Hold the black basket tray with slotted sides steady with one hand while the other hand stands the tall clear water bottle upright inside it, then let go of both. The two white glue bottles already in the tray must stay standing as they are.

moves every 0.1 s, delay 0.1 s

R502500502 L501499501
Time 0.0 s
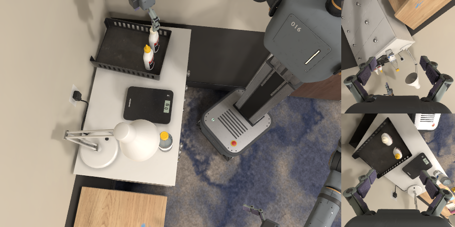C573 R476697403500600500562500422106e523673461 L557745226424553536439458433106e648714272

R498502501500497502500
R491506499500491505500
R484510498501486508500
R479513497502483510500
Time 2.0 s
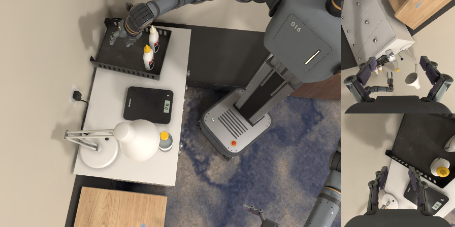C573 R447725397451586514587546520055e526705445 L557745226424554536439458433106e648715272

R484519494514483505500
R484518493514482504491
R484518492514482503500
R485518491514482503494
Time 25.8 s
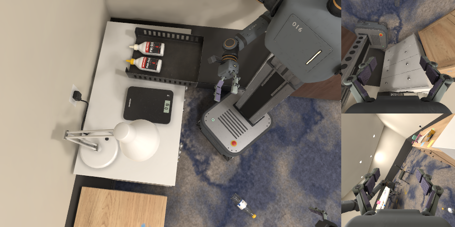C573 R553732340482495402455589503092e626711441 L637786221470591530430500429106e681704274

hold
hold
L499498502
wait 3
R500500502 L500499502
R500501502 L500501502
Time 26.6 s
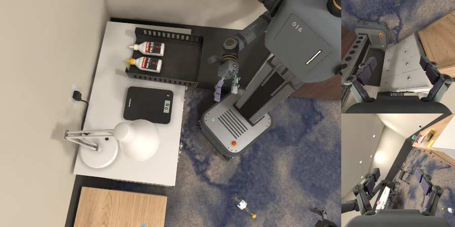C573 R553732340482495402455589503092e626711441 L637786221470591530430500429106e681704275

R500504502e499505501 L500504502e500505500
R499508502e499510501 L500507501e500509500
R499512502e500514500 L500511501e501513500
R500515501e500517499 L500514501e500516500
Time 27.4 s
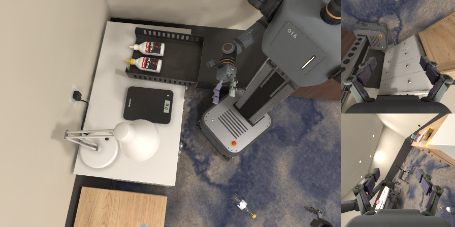C573 R553741340482495402455589503092e626720442 L637795221470591530430500429106e681712275

R500529502e499526499 L500528501e497528501
R500526501e500526499 L500525501e499526500
R500524501e500525499 L499524501e500525500
R500524501e500525499 L500523501e500525500
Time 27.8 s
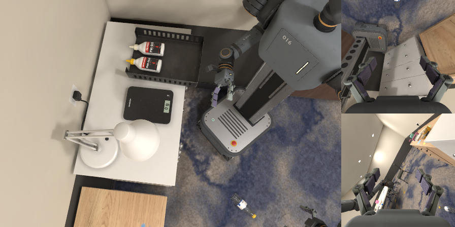C573 R553752340482494402455589503092e625729442 L637806221470591530430500429106e680722275

R500524502e500525500 L500524501e500525500
R500525502e500525500 L500524501e501525500
R500525502e501526500 L500525502e500526500
R500526501e501526499 L500525502e500526500
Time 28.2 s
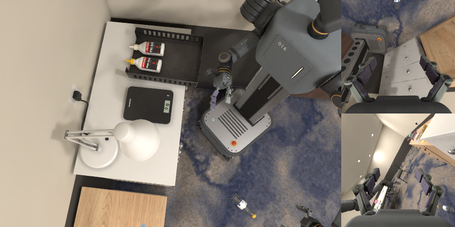C573 R553761340482495402455589503092e625738442 L637815221470591530430500429106e680731275

R500525501e501525499 L500524501e500525500
R500523501e501525499 L500523501e500524500
R500524501e500525500 L500523501e500525500
R500524502e500525500 L500523501e500525500
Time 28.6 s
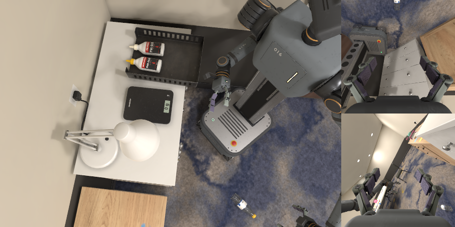C573 R553770340482494402455589503092e625747442 L637824221470591530430500429106e680740275

R500524502e500525500 L500523501e500525500
R500523502e501525499 L500523501e501524500
R500525501e501526499 L500524501e500526500
R500525501e501526499 L500524501e500526500
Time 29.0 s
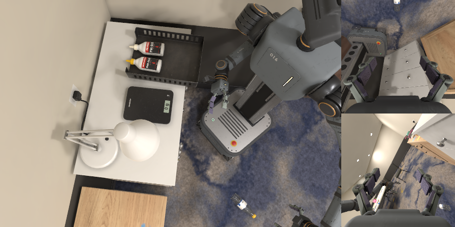C573 R553779340482495402455589503092e625756442 L637833221470591530430500429106e680749275

R500526501e500526499 L500525501e499526500
R500525501e500525499 L500524501e500525500
R500525501e500525500 L500524501e500525500
R500525501e500525500 L500524501e499526500
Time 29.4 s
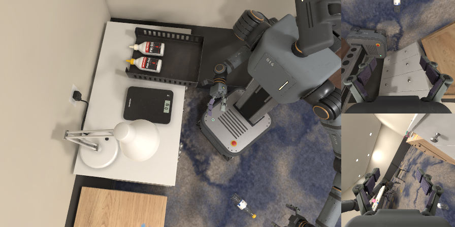C573 R553788340482495402455589503092e625766442 L637842221470591530430500429106e680759275

R500524501e500525500 L500524501e500525500
R500523501e501524500 L500523501e501524500
R500524502e501525500 L500523501e500525500
R500525502e500525500 L500524501e500525500
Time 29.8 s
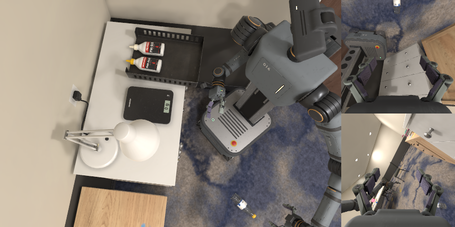C573 R553797340482494402455589503092e625775442 L637851221470591530430500429106e680768275

R500524501e500525500 L500523501e500525500
R500523501e501525499 L500523501e500524500
R500525501e500525499 L500524501e500525500
R501525501e500525500 L500525501e500526500
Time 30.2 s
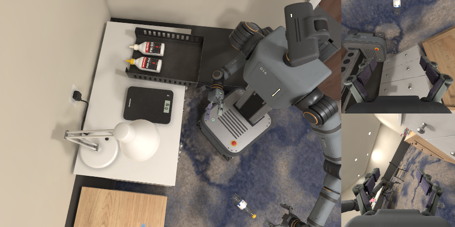C573 R553806340482494402455589503092e625784442 L637860221470591530430500429106e680776275

R500525501e500525500 L500525501e500526500
R500524501e500525500 L500524500e500525500
R500524501e500525500 L500523500e500525500
R500524501e501525500 L500523501e501524500
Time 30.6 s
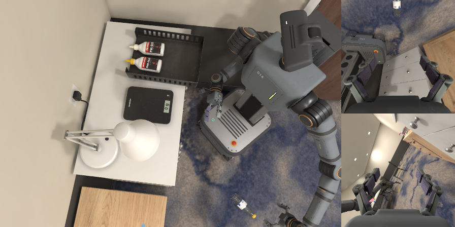C573 R553815340482494402455589503092e625793442 L637869221470591530430500429106e680786275

R500524501e501525500 L500523501e501525500
R500524501e500525500 L500524501e501525500
R500523501e501525500 L500522501e501524500
R500521501e501524500 L500520501e503522499
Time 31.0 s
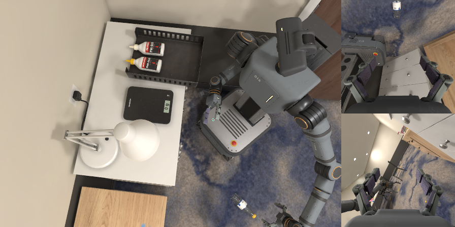C573 R553824340482494402455589503092e625802442 L637878221470591530430500429106e680795275

R500517501e502521500 L500516501e504518499
R500513501e501516500 L500512500e502514499
R500508501e501510500 L500507500e501509500
L500504501
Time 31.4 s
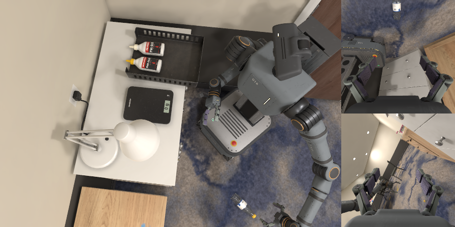C573 R553830340482495402455589503092e626810442 L637884221470591530430500429106e681802275

R500502501
hold
hold
hold
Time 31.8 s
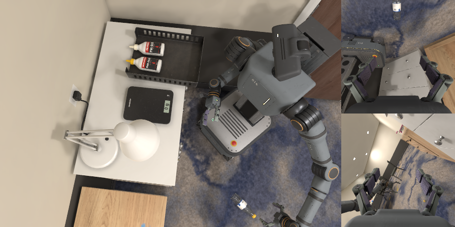C573 R553831340482495402455589503092e626811441 L637885221470591530430500429106e681803275

hold
R500502501 L500501501
R500505501e500506500 L500504501e500506500
R500509501e500510500 L500509501e501510500
R500513501e500515500 L500513500e501514500
R500516501e500517500 L500516500e500517500
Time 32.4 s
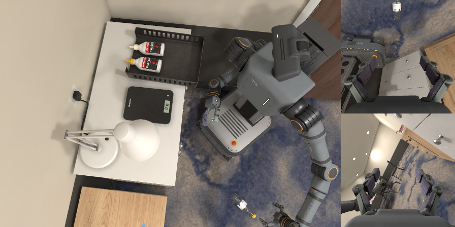C573 R553833340482495402455589503092e626812441 L636887221470591530430500429106e681805275

R500520501e500521500 L500519500e500521500
R500524501e500524500 L500523501e500524500
R500528501e499526500 L500527501e499527501
R500531501e498527500 L500530501e496530501
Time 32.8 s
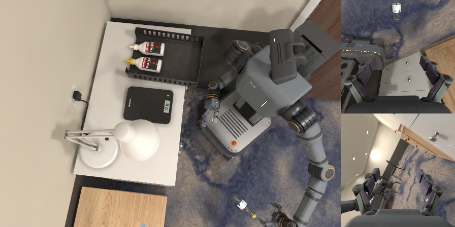C573 R553840340482495402455589503092e626820441 L637894221470591530430500429106e681812275

R500530501e499526500 L500529501e497529501
R500526501e500525500 L500526500e499526500
R500525501e500525500 L500524500e500526500
R500524501e500525500 L500524500e500525500
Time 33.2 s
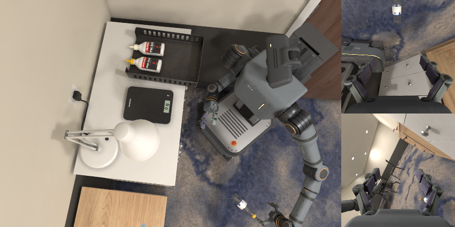C573 R553850340482494402455589503092e625829442 L637904221470591530430500429106e680822275

R500525501e500525500 L500524501e500525500
R500523501e501524500 L500523501e501524500
R500524501e500525500 L500523501e501525500
R500525501e500526499 L500524500e500526500
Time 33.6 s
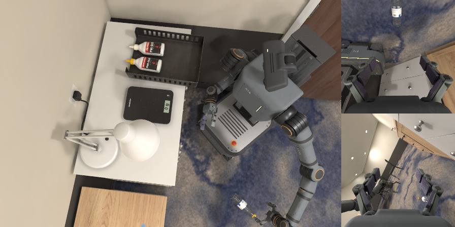C573 R553859340482494402455589503092e625838442 L637913221470591530430500429106e680831275

R500527501e500526499 L500526501e499527500
R500526501e500526499 L500525501e500526500
R500524501e501525499 L500524501e501525500
R500524501e500526500 L500524500e500525500
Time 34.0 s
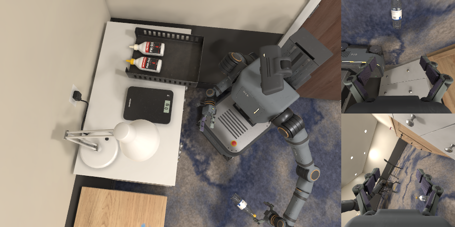C573 R553869340482495402455589503092e625847442 L637923221470591530430500429106e680840275

R500524501e500525500 L500524500e500525500
R500525501e500525500 L500524500e500525500
R500526500e500526499 L500525501e500526500
R500525500e500526499 L500524501e500526500
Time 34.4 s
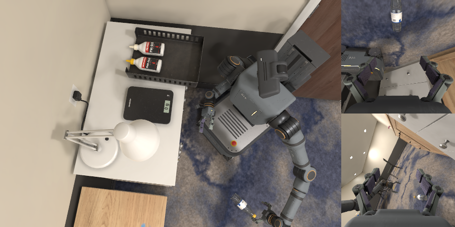C573 R553878340482495402455589503092e625857442 L637932221470591530430500429106e680849275

R500524501e500525499 L500524501e500525500
R500523501e500524500 L500522500e501524500
R501525501e500525500 L500524500e500525500
R500525501e500526500 L500524500e500525500
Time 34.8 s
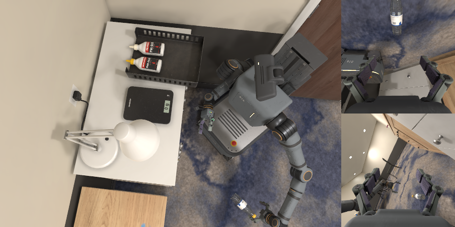C573 R553887340482494402455589503092e625866442 L637941221470591530430500429106e680858275

R500526501e500526500 L500525501e500526500
R500524501e500526500 L500524501e501525500
R500525500e500526499 L500524500e500525500
R500525500e500525499 L500524500e499526500
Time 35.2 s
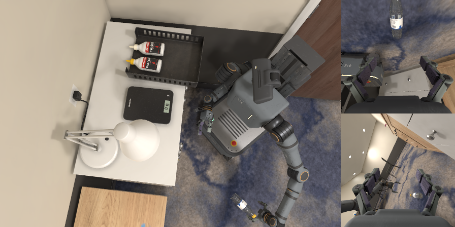C573 R553896340482495402455589503092e625875442 L637950222470591530430500429106e680868275

R500524500e500525500 L500523500e500524500
R500525501e500525500 L500525501e500525500
R500524501e500525500 L500524500e500525500
R500524501e500525500 L500524500e500525500
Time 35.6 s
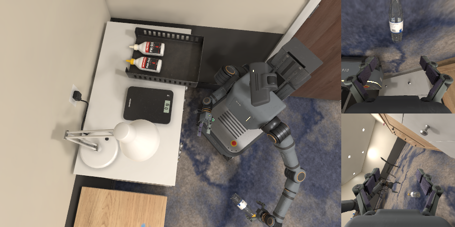C573 R553905340482494402455589503092e625884441 L637959221470591530430500429106e680877275

R500524501e500525500 L500523500e500525500
R500524501e500525500 L500523501e501525500
R500525500e500526500 L500524501e500525500
R500525500e500525499 L500524500e500525500
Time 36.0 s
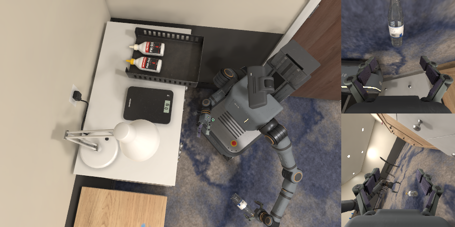C573 R553914340482495402455589503092e625893442 L637968221470591530430500429106e680886275

R500525500e500525499 L500524500e500525500
R500524501e500525500 L500523500e500525500
R500522501e501525500 L500522500e502524500
R500519501e502524500 L500519500e504522499
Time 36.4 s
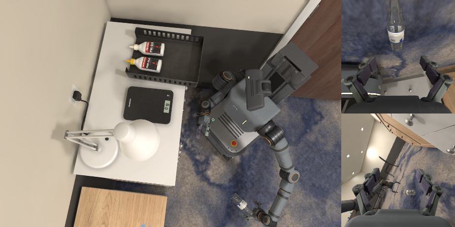C573 R553923340482494402455589503092e625902441 L637977221470591530430500429106e680895275

R500516500e502520500 L500515500e504518499
R500512500e501515500 L500511500e502513500
R500508500e500509500 L500507500e500508500
L500504501
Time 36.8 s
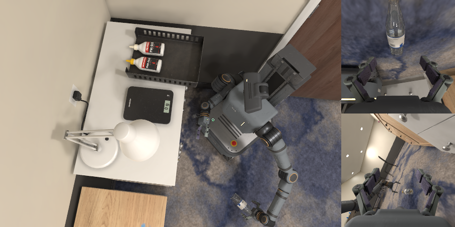C573 R553929340482495402455589503092e626910441 L637983221470591530430500429106e681901274

hold
hold
hold
L500512504
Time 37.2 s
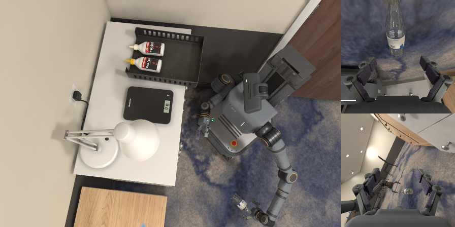C573 R553930340482495402455589503092e626911441 L637985221470591530430500429106e681903275

L500525507
L498536509
L497539509499499501500
L495541508
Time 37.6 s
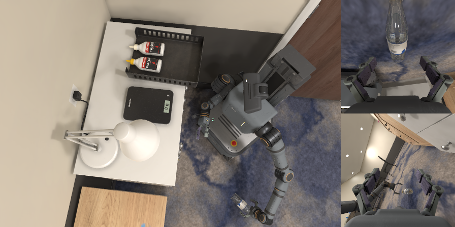C573 R553931340482495402455589503092e626911441 L636994224470590530430500429106e678907276

L495540507
L494536506
L495529505
L497521504
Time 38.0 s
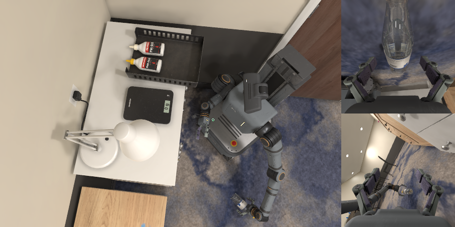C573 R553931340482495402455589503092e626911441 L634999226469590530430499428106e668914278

L497514502
L499507501
hold
hold
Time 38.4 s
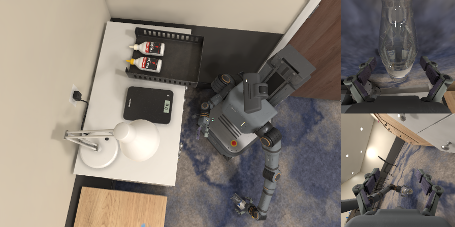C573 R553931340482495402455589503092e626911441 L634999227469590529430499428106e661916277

L500499500500500500460
L500499500500500500460
L500499500500500500460
hold
L500499500500500500460
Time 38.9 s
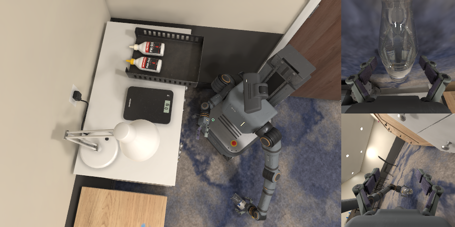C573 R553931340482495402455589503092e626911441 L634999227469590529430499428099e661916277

L500498500500500500464
hold
hold
L500497500
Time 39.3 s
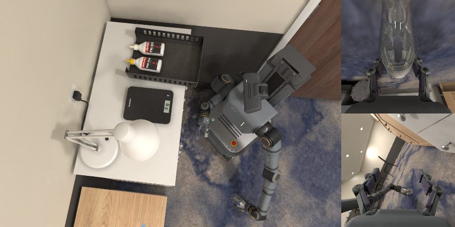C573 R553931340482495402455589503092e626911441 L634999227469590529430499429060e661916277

L500489500
L500478500
L500468499
L500465501
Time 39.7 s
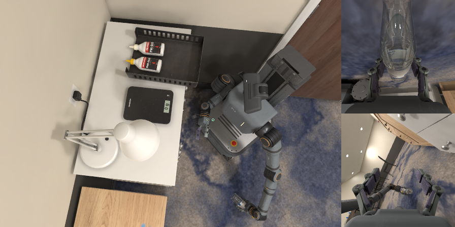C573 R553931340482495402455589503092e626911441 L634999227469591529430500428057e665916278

L500468501
L500473501
L500483500
L500491500
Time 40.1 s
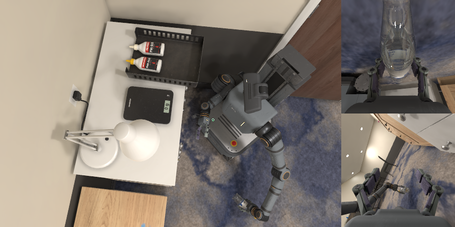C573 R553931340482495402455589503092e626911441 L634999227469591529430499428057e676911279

hold
hold
hold
hold
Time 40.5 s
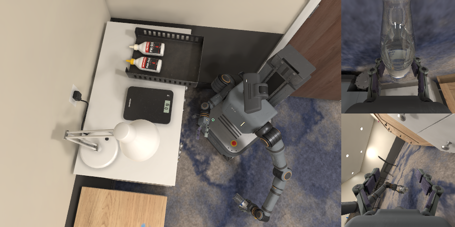C573 R553931340482495402455589503092e626911441 L634998227469590530430500428057e677911279

hold
L501498498
hold
hold
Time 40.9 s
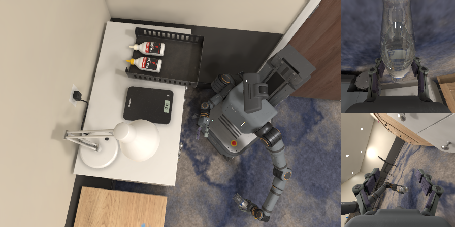C573 R553931340482495402455589503092e626911441 L634998227469590530430500428057e676911279

hold
R500499501
R500498501 L500495500
R500495501e499496501 L500492500e500495500
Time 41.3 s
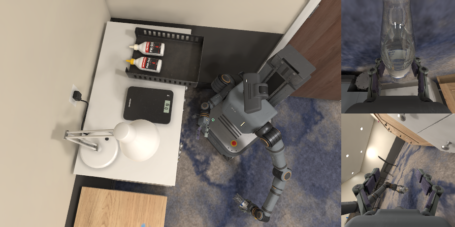C573 R553931340482495402455589503092e626911441 L634998227469590530430500428057e676911278

R500491501e500491500 L501489499e500491499
R500486501e500487500 L501485499e499487500
R500483500e500483500 L500482500e499483500
R500479500e500480500 L500477500e500479500
